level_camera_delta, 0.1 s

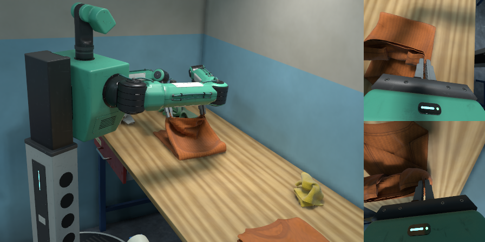R 157 753 2021, 20 95 -22, 87 -7 49, 6. L -15 751 1940, 27 81 -52, -89 0 -46, 6. Base. Camera 1696, 2 37 93, 100 -6 0

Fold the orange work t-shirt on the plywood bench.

R489524522498500499502 L489525522501500501501 B500500500
